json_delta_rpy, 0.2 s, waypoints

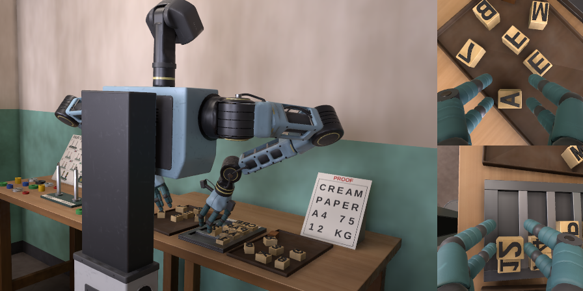R 275 -8 68, 10 41 -91, 99 0 11, 35, tips 19 -26 131, 19 26 131, -19 26 131, -19 -26 131. L 369 297 57, 28 -30 -91, -73 -68 0, 47, tips 19 32 131, 19 -31 131, -19 -32 131, -19 31 131. Base. Camera -718 -772 484, 79 60 -12, 60 -80 4

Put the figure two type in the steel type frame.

{"right": {"position": {"x": 1.0, "y": -2.2, "z": -16.2}, "rotation": {"roll": -0.5, "pitch": 0.1, "yaw": -0.5}, "grip": 0.31, "thumb": {"thumb_x": 0.0, "thumb_y": 0.1, "thumb_z": 0.3}, "index": {"index_x": 0.0, "index_y": 0.4, "index_z": 0.8}, "middle": {"middle_x": 0.0, "middle_y": -4.9, "middle_z": -1.0}, "ring": {"ring_x": 0.0, "ring_y": 4.9, "ring_z": -1.0}}, "left": {"position": {"x": -0.2, "y": 0.0, "z": -10.8}, "rotation": {"roll": 0.2, "pitch": 0.0, "yaw": 0.0}, "grip": 0.43, "thumb": {"thumb_x": 0.0, "thumb_y": 0.3, "thumb_z": 0.0}, "index": {"index_x": 0.0, "index_y": -0.7, "index_z": 0.0}, "middle": {"middle_x": 0.0, "middle_y": -0.3, "middle_z": 0.0}, "ring": {"ring_x": 0.0, "ring_y": -0.1, "ring_z": 0.1}}, "base": {"forward": -0.2, "left": 0.1, "turn_left": 0.0}}
